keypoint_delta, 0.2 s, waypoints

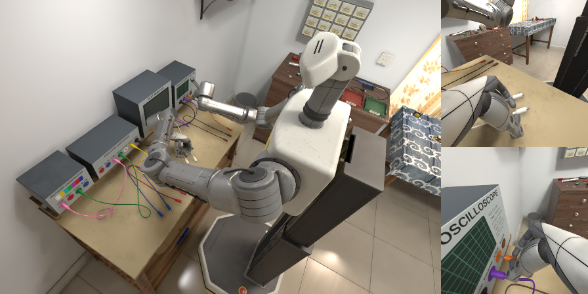R -55 866 1094, -59 79 19, 51 18 84, 0, tips 18 40 122, 19 62 124, 7 49 68, -11 46 60. L -69 956 727, 14 89 -43, -84 -12 -52, 6, tips 17 -34 122, 18 -67 123, 7 -47 80, -11 -44 71. Base. Camera 1744, 10 76 64, 99 -13 0

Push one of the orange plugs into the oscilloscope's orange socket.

R499499500499500496503502504t500505498i501495498m500499500r500500501 L500500500496499497503500502t500500500i500500500m500500500r500500499 B500500500
